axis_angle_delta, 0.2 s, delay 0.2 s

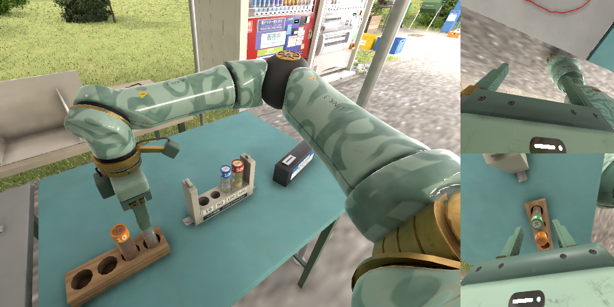R 488 -115 145, 1 1 -100, -99 15 0, 60. L 338 460 323, 0 0 -100, 0 -100 0, 110. Base. Head -44 38. Camera 166 -59 499, 57 -55 -61, -69 -72 0

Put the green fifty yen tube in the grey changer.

right position: 0.2 0.0 -2.7
left position: 0.0 0.0 0.0
base: 0.0 0.0 0.0
head: 0.1 0.0
